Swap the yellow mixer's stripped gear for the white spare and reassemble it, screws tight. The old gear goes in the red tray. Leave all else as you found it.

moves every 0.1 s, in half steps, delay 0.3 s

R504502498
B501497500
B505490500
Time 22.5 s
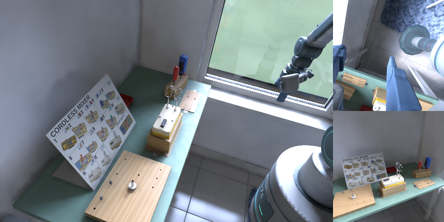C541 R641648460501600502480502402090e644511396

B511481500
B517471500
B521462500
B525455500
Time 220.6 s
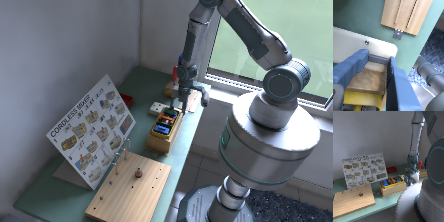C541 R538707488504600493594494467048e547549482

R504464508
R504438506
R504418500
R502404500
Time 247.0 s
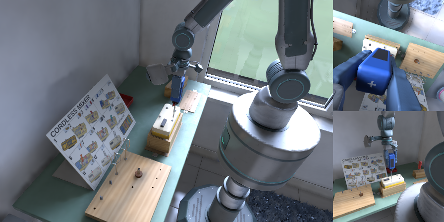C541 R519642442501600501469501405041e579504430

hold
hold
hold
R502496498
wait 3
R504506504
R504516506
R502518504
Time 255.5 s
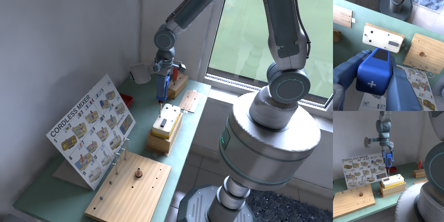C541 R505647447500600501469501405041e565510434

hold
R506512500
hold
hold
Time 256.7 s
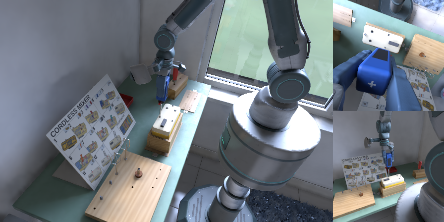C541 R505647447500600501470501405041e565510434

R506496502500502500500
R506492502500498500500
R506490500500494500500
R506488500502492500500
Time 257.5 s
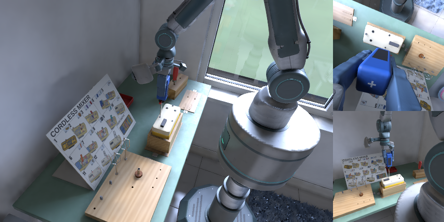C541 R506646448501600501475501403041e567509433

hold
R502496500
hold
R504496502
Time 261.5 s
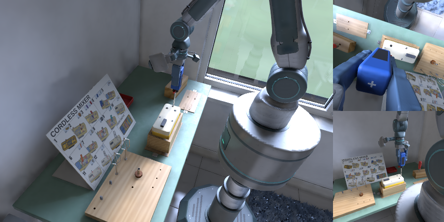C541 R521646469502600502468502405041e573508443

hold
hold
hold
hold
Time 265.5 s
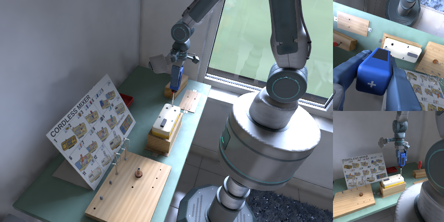C541 R520647470500600504468504405041e573508442

hold
hold
R502514496
R500514496
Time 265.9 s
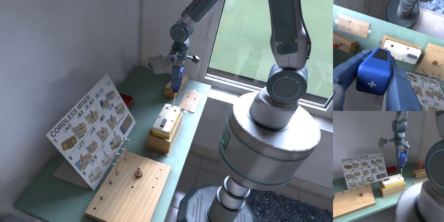C541 R521647470502600504468504405041e572508443

hold
hold
hold
hold
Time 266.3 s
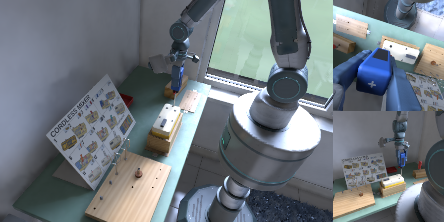C541 R521647469503600501468502405041e572508443

hold
hold
hold
hold
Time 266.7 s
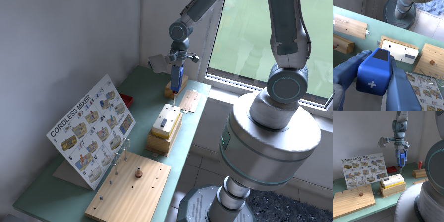C541 R521647469503600500468501405041e572508443

hold
hold
hold
hold
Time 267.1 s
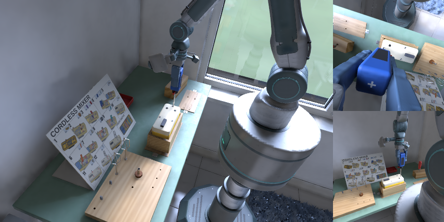C541 R520647469500600500468500405041e572508443

hold
hold
hold
hold
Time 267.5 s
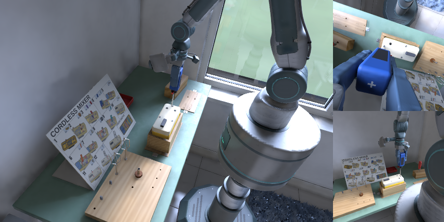C541 R519647469498600502468501405041e573508443

hold
hold
hold
hold
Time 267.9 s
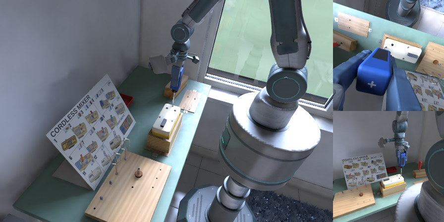C541 R520648470501600505468505405041e572508442

hold
hold
hold
hold
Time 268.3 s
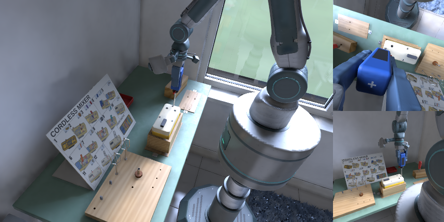C541 R521648469503600503468504405041e572508443

hold
hold
hold
hold
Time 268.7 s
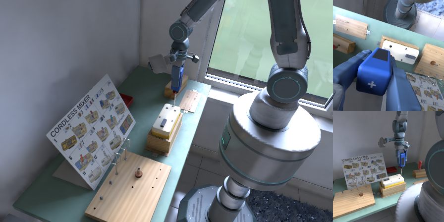C541 R521647469503600501468502405041e572508443

hold
hold
hold
hold
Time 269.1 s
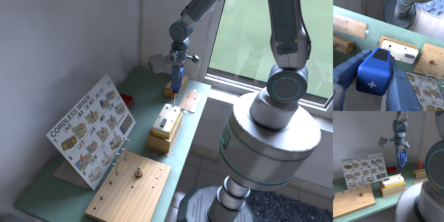C541 R520647469502600500468501405041e572508443

hold
R510514504
R512506504
R512494500
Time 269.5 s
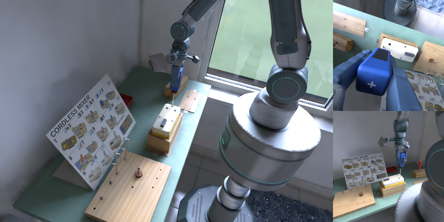C541 R519647469498600500468499405041e573508443

R512482498
R510470498
R508472496
R500480498
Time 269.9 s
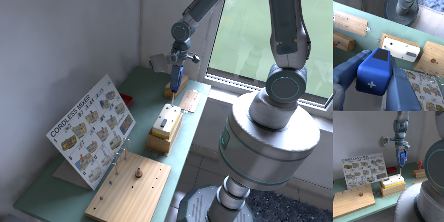C541 R520646470499600502468501405041e574507442

hold
R500494500
hold
hold
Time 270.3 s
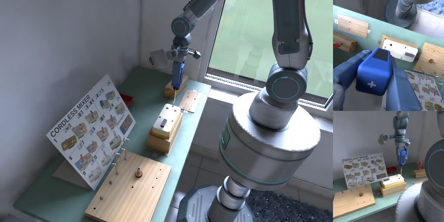C541 R520642469501600501468502405041e576506441

hold
R502496498
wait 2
R504504500
R504512500500498502500
R504516500
R504514498
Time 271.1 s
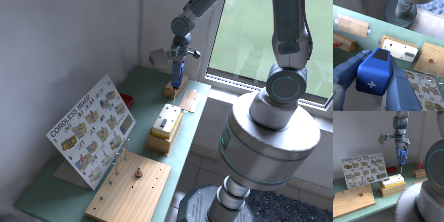C541 R521642469501600501468501405041e576506441

R502512498
R502508498
R504504500
hold
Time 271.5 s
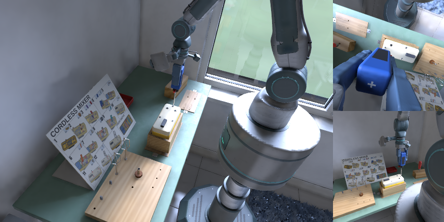C541 R521647470500600501469501405041e574507443

hold
hold
hold
hold
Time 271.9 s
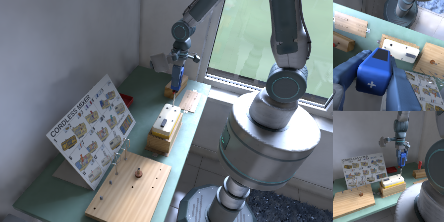C541 R521647469500600501469501405041e574508443

R504504500
R504506500
hold
hold
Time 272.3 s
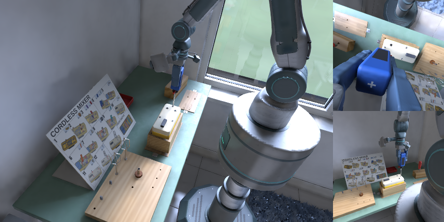C541 R521647469500600501469501405041e573508443

hold
R504508500
hold
hold
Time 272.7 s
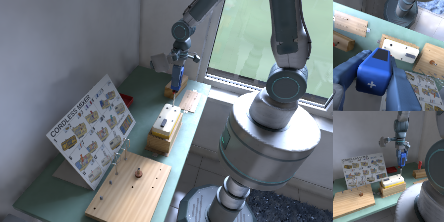C541 R521647470499600501470500405041e573508443

hold
hold
R504510500
hold
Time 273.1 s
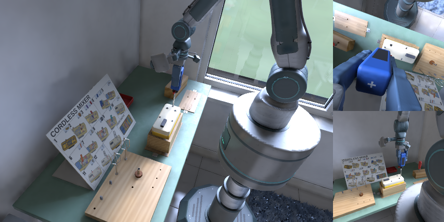C541 R521647469500600501470501405041e573508443

hold
hold
hold
hold
R504512500
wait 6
R504502500
R504494500
R506490500500500500500
R506488500500496500500
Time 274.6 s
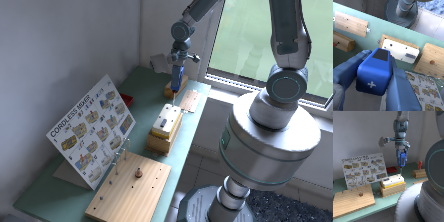C541 R520647469500600501470501405041e573508443

R506486500502492500500
R504486498502492498500
R502482496
R500476498
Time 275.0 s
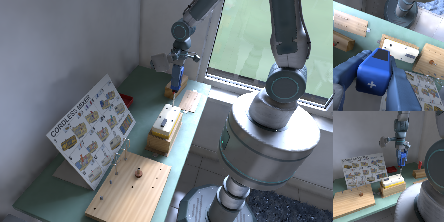C541 R521646470500600501472500404041e575507442

R502480500
hold
hold
hold
